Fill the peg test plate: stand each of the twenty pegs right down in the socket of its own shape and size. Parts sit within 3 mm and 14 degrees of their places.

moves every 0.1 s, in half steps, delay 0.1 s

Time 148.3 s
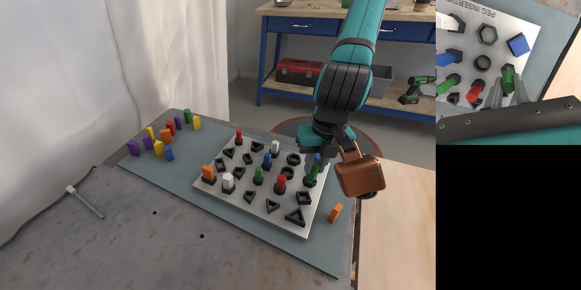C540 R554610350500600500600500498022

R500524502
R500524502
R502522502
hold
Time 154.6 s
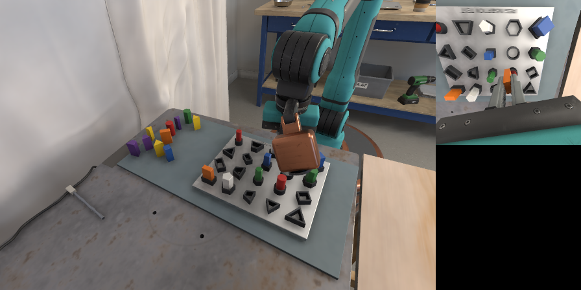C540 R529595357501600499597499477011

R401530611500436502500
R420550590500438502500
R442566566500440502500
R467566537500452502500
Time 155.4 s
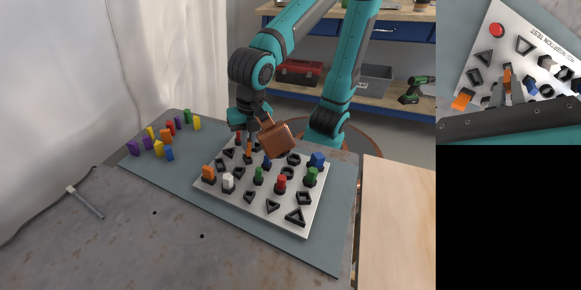C540 R514608374500600500597500523011

hold
R502498500500500500500
hold
R502498500
R502504500
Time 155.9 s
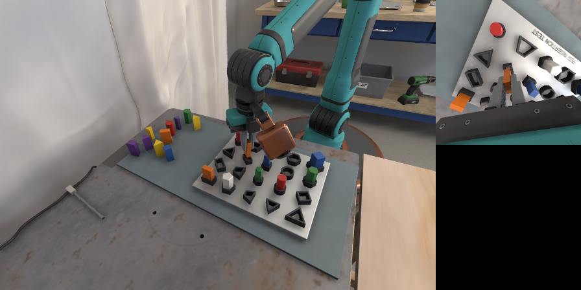C540 R514608374500600500597500524011

R502510500501502502500
R504514501
R502518500
R502520500
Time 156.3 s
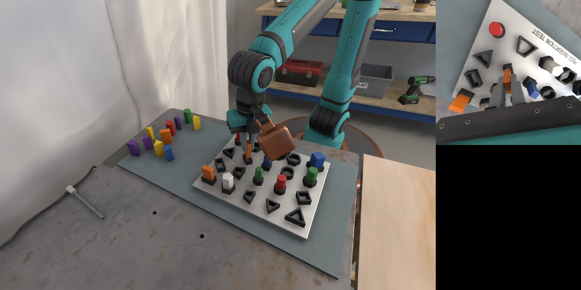C540 R514610374500600500597500523011

R502524500
R502526500
R502522500
R502514500
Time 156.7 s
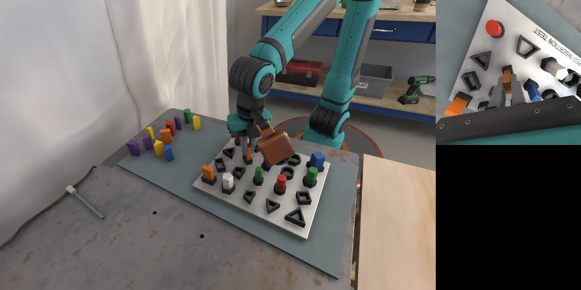C540 R514614374499600500597500523011

hold
hold
hold
R502502500500500500514
R502502500500500500510
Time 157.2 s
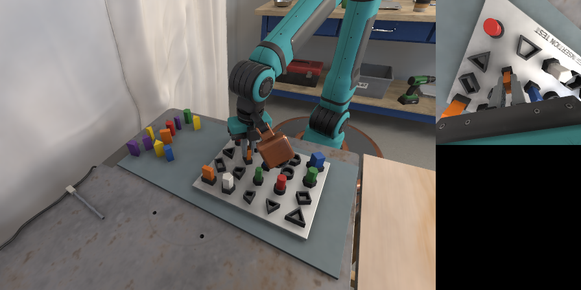C540 R514615374499600500597501523011

hold
hold
R501488502
R500474502
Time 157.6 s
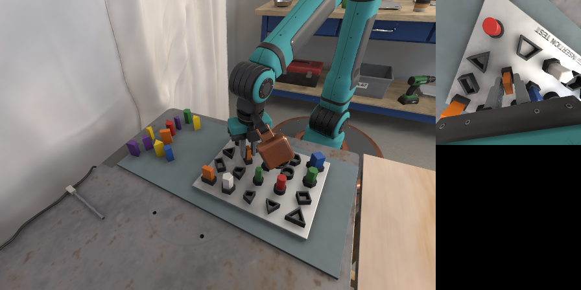C540 R514615374499600500597500523021

R496452501
R487432503
R464426506500498500500
R427434512500494500500
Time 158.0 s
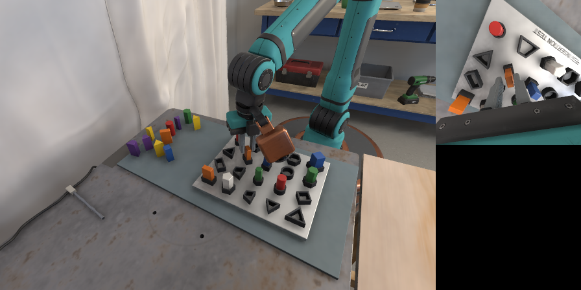C540 R512608374499600500597501523021

R393450516500490500500
R370470519500486500500
R358484521500482500512
R357492522500480500500
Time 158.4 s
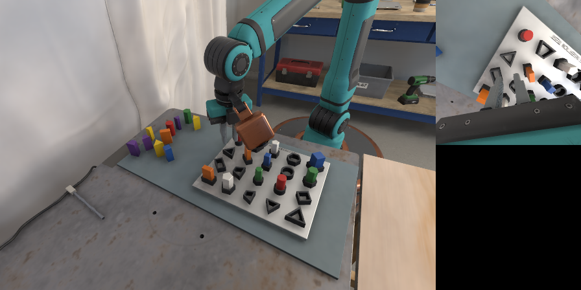C540 R495602376500600500596500529026

R355496523500480500500
R355498523500480500500
R353500523500480500500
R356506522500480500500
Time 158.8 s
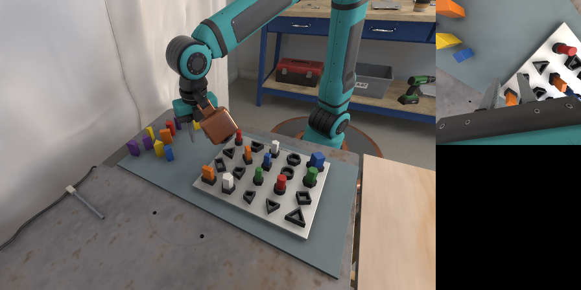C540 R474601380501600499592500539033

R365514521501478503500
R386526518501478503500
R415534514501480503500
R446534508499484502500
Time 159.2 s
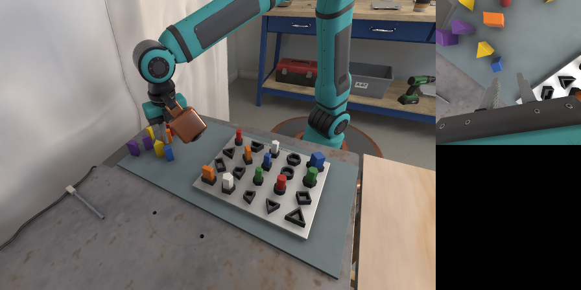C540 R455605382501600500587500549033

R472528505500488500500
R487516502
hold
hold
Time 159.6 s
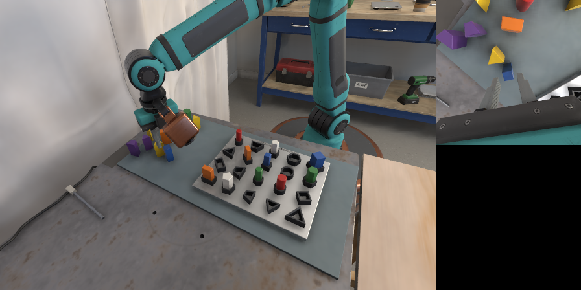C540 R451609383501600500584499554033

R502498501
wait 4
R504496500
R506496499
hold
hold
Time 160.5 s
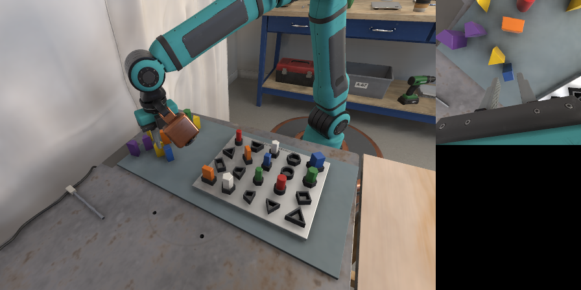C540 R451609383501600500584500554033

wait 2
R502508501501500503500
R501520503
R501536503
R501548503
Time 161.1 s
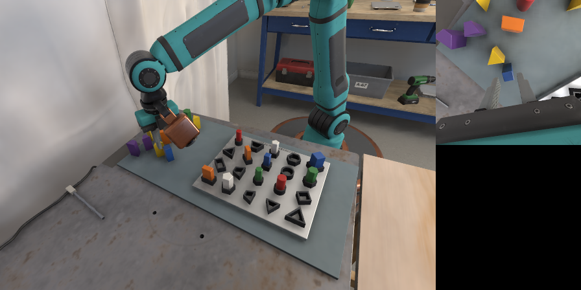C540 R451610383500600500584500554033

R502546501
R502538501
R503522499
hold
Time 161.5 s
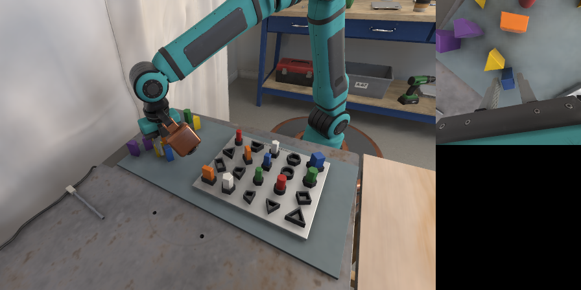C540 R451617383500600500584500554033

hold
R502500501500500500467
hold
R502498501
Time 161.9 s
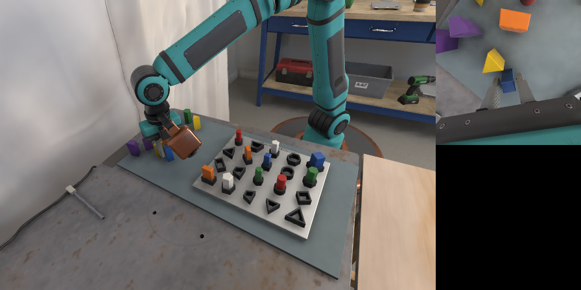C540 R451618383500600500584500554021

hold
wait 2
R503482499
R503464499
R503436499
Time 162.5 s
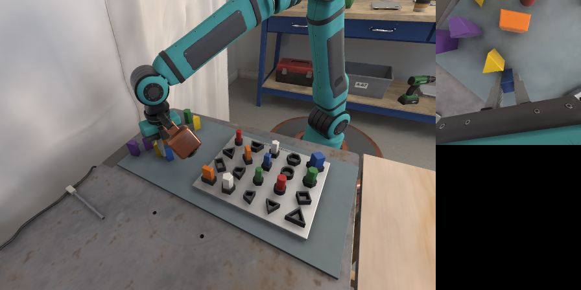C540 R451617383500600500584500554020

R506410499
R526392488500504500500
R555388476500508500500
R590406458500514500500
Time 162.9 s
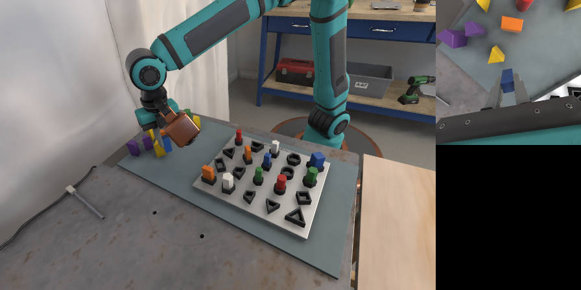C540 R453603382500600500585500552020

R616432445500518500500
R634462435500522500500
R642480430500522500500
R647492430500524500500
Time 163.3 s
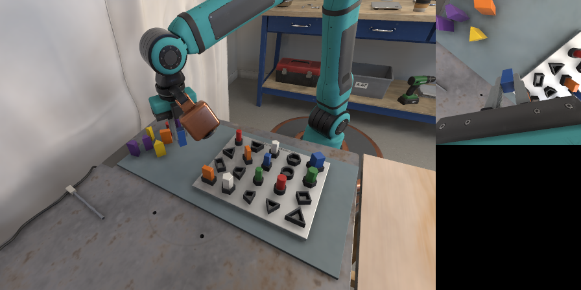C540 R471595373499600501590500544020

R648496431500524500500
R649498430498524499500
R649498431498522499500
R647498430498522499500
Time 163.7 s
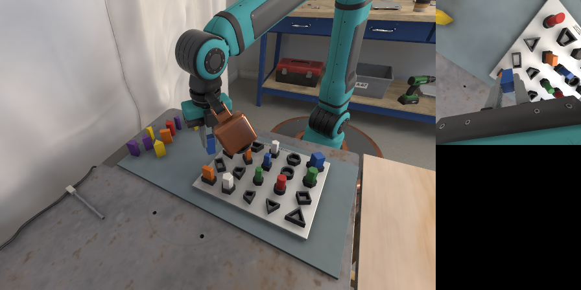C540 R493595362499600501595501532020

R648498429498522499500
R647498430498524499500
R648498430498524499500
R646498430498524500500
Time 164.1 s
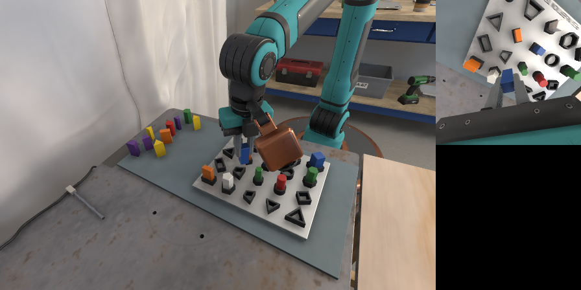C540 R514595352499600501598501521020

R647502430498522498500
R644514430498522498500
R637528433498522498500
R611550447500524498500
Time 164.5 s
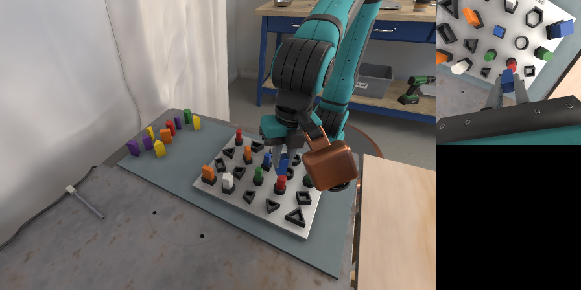C540 R535597341499600500600501509020

R582564463500522498500
R547564479498518500500
R524554491498512500500
R510534496
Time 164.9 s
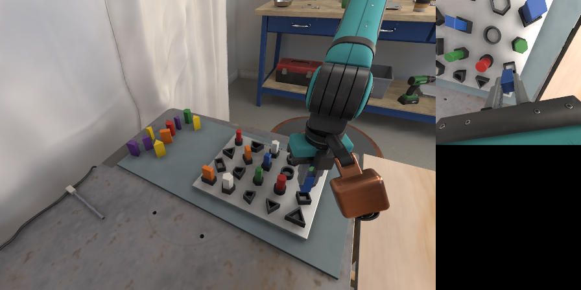C540 R546606336499600500600501499020

hold
hold
hold
R500498502
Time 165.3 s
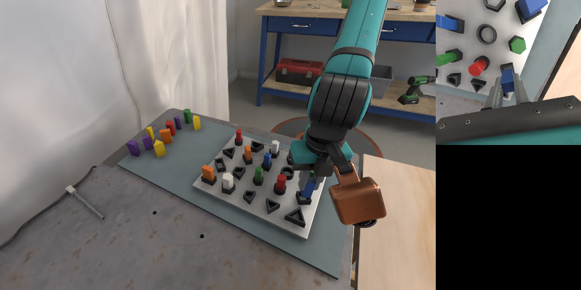C540 R546609336499600500600501498020

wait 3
R498498502
hold
hold
R498502504
R498506504502502498500
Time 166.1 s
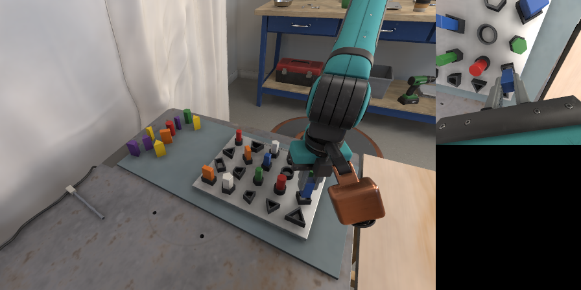C540 R546609336499600500600501498020

R498510504
R498514502
R500520502
R500524502
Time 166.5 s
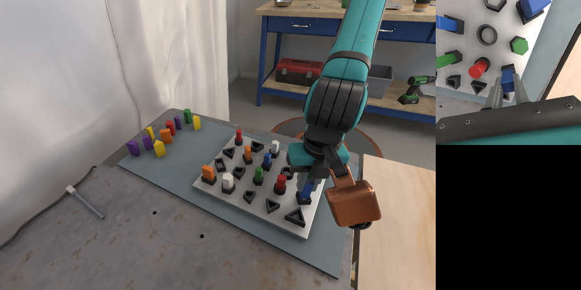C540 R545611337500600501600500497020

R500528502
R498528502
hold
hold
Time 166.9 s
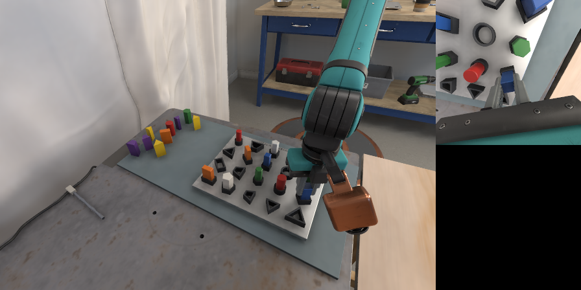C540 R546615336501600501600499497020

hold
hold
R498502502500500502515
R498502502500500502510
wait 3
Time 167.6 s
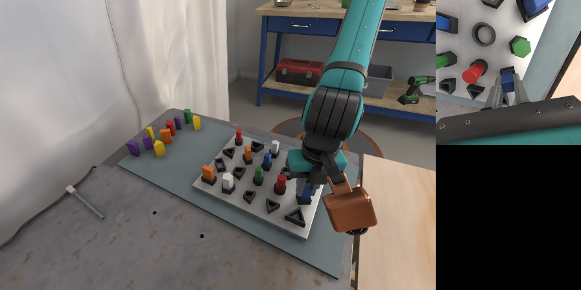C540 R545615337500600501600500497031

hold
R502488504
R502470502
R496450506
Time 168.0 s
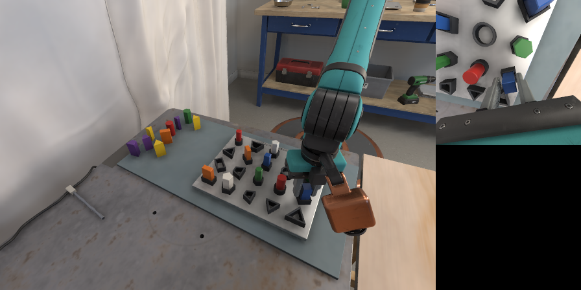C540 R545614337500600501600500497030

R486430510
R461426523
R425434541
R394450556
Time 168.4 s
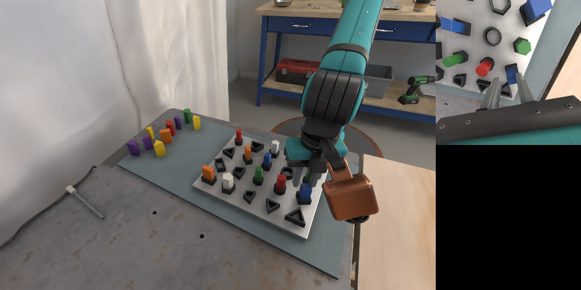C540 R541604339500600501600500497030

R374470566
R364484573500500500510
R362492575
R360496575
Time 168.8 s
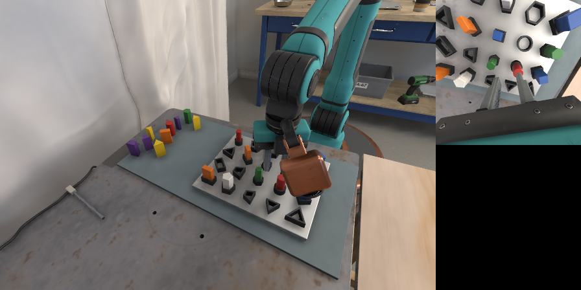C540 R522601349501600500600499497030

R360498575500500502500
R360498574
R360498574
R360498574
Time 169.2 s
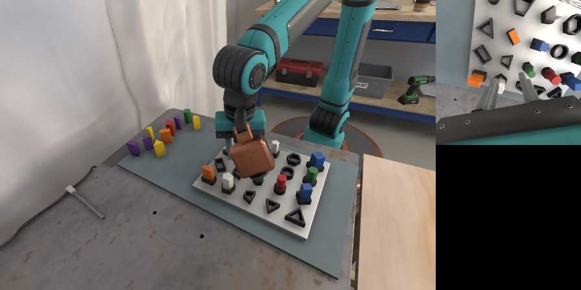C540 R501601359500600500600500497040

R360500574
R360498574500500502500
R360498574
R360498574
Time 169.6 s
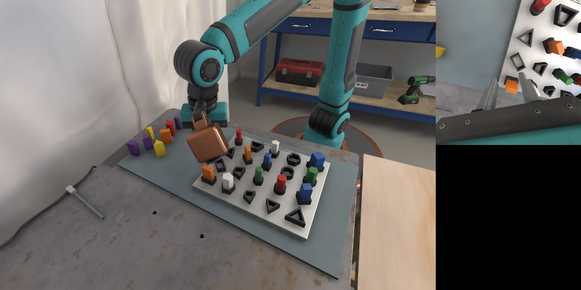C540 R480601370500600500600500497040

R360498574
R362500574
R362504574
R372512568
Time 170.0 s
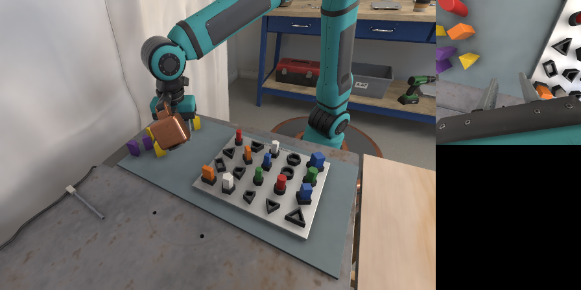C540 R460601381500600500600500497040

R390526559
R417534544
R447536530
R473528517
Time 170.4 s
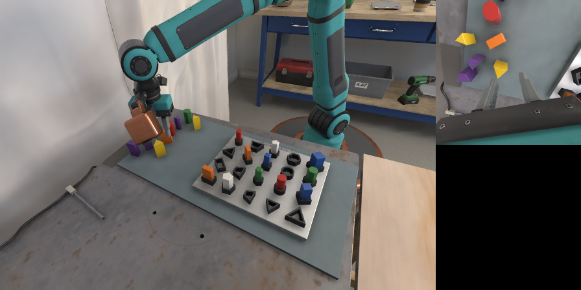C540 R445605389500600500600500497040

R488518508500500502500
hold
hold
R502498500
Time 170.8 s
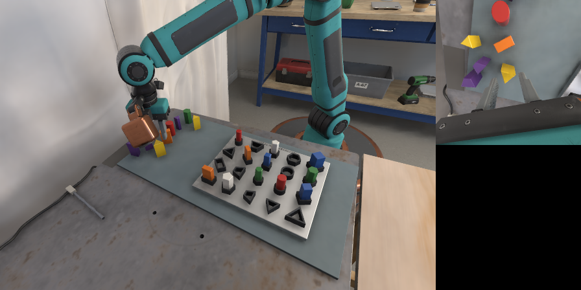C540 R443608390500600500600500497040

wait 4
R504496498
hold
hold
R506510498
R508524498
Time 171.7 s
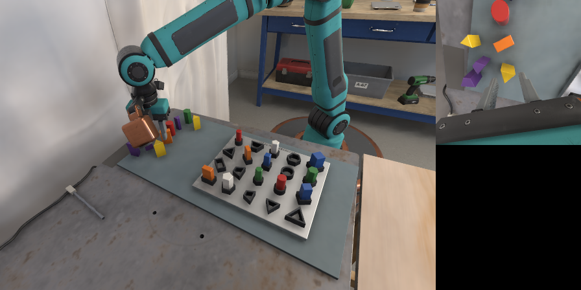C540 R443608389500600500600500497040

R508542498
R504552498
R504548500
R502538500
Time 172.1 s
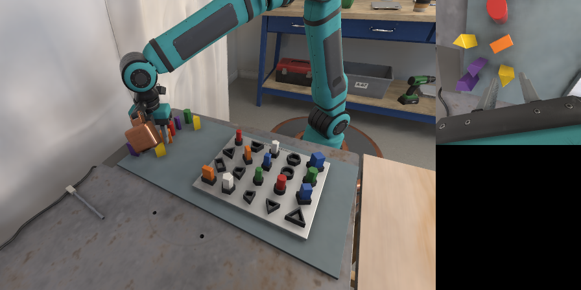C540 R444614389500600500600500497040

R502522500
R502510500
hold
R502500500500500500460
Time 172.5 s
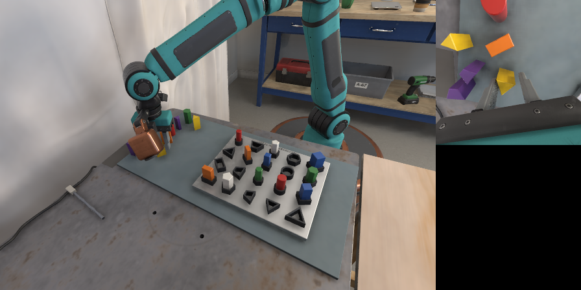C540 R444618389500600500600500497040

hold
hold
hold
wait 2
R502482502
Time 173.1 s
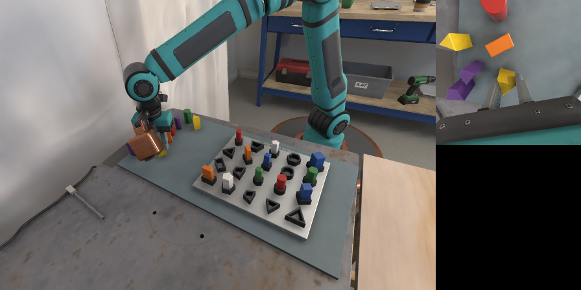C540 R444618389500600500600500497027

R502464502
R502434502
R506410498500502500500
R525392483500508500500
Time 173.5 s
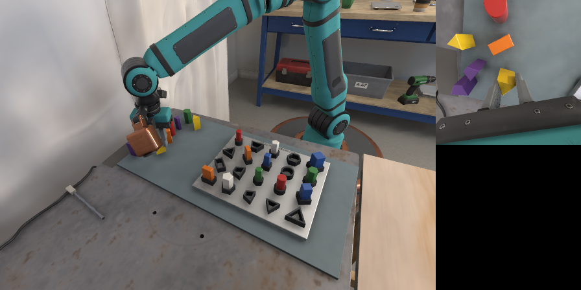C540 R444612389500600500600500497027

R549388466500514500500
R580406445500522500500
R604432430500528500500
R619460417500534500500
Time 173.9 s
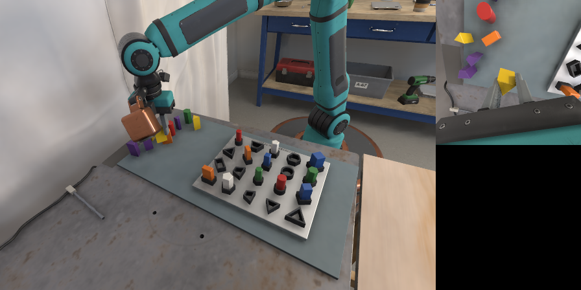C540 R453597383500600500599500488027

R628480411500536500500
R630490409498538500500
R631496409498536500500
R632496408498536499500
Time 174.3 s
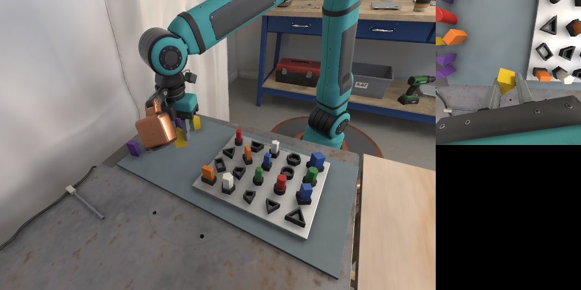C540 R471595369499600500595501469027

R632496408499536498500
R632498408499538498500
R632498408500538500500
R633498408498538501500
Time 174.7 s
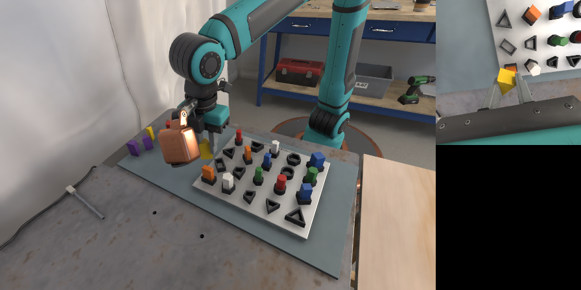C540 R490595356500600500587501451027

R634498407499536498500
R633496407499536498500
R632496409499536498500
R632498409499538498500
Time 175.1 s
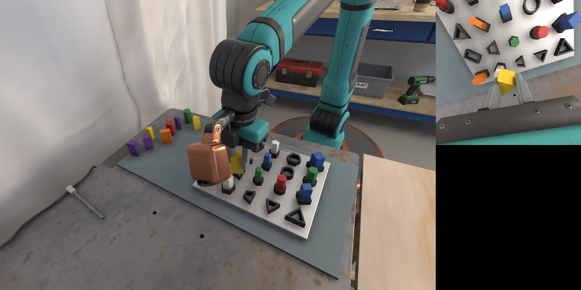C540 R510595342500600500577501436027

R630500409499538498500
R629512410499538499500
R622528415500536500500
R601550431500536500500
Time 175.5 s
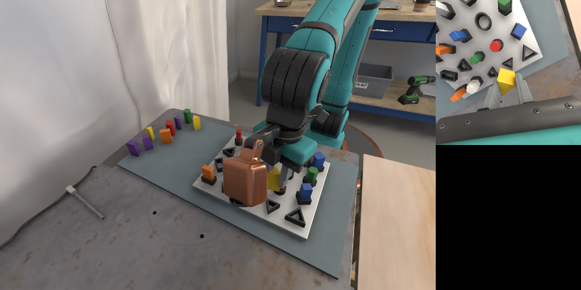C540 R529597328500600500563501422027

R571564449498534499500
R540564472498528499500
R520552487498520499500
R508532498
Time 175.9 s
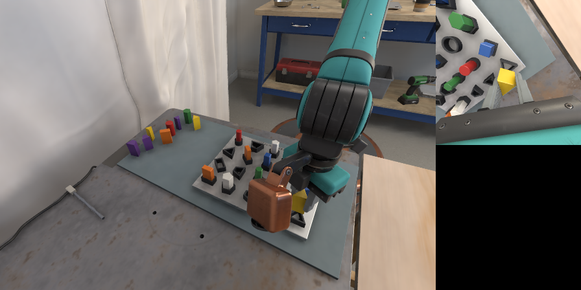C540 R538606322500600500550500413027

hold
hold
hold
hold
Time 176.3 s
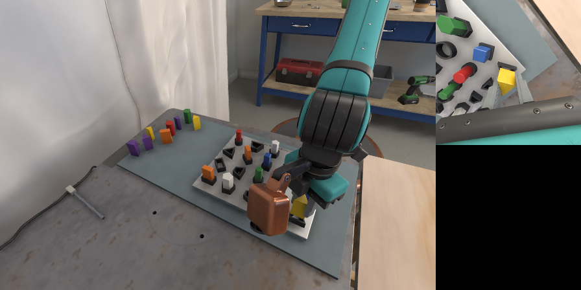C540 R538608322500600500548500412027

hold
hold
R499498502
R498498504
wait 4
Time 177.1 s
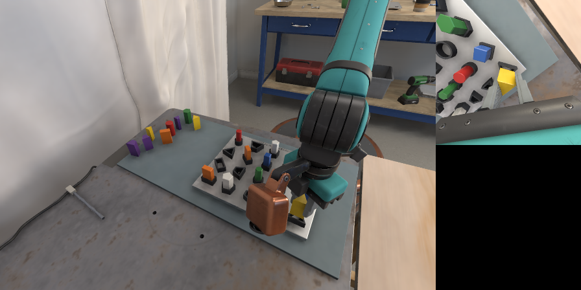C540 R538608322500600500548500412027

R499504502500498500500
R501508503
R501514503
R502516501
R502520501
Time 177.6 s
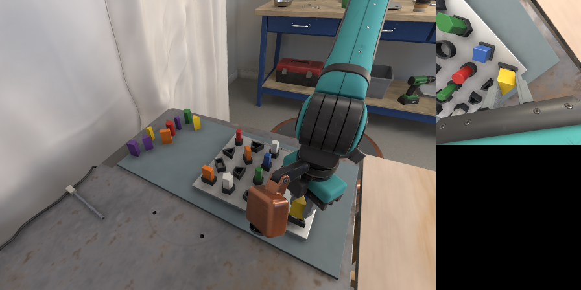C540 R538610322500600500548500413027

R502524501
R501526503
R499522502
R499514502
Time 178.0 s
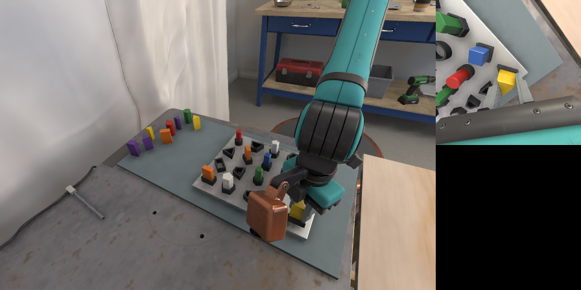C540 R538614322500600500548500413027

hold
hold
hold
R502500501500500500514
R502500501500500500510
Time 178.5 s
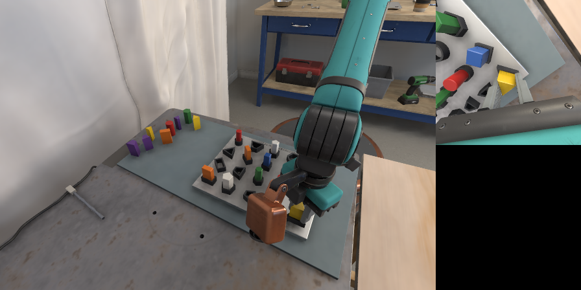C540 R538615322500600500548500413027

hold
hold
R501488503
R499474502
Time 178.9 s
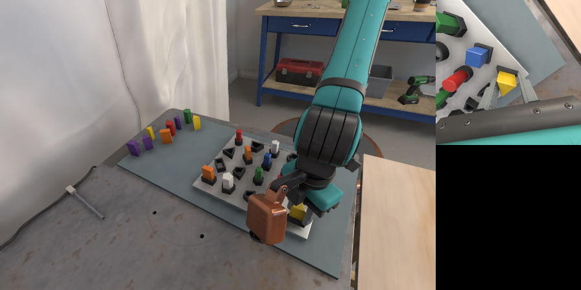C540 R538615322500600500548500413037

R496452507
R492432514
R477426538
R458434568
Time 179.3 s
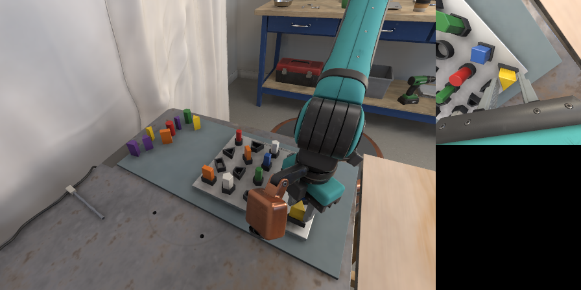C540 R537609323500600500548500413037

R437450598500498500500
R424468616
R419484626500498500503
R416492630
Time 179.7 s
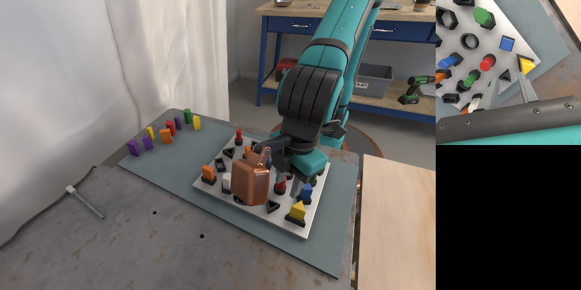C540 R528601336500600500549500413037

R418496630
R416496629501498503496
R417498630
R415498631
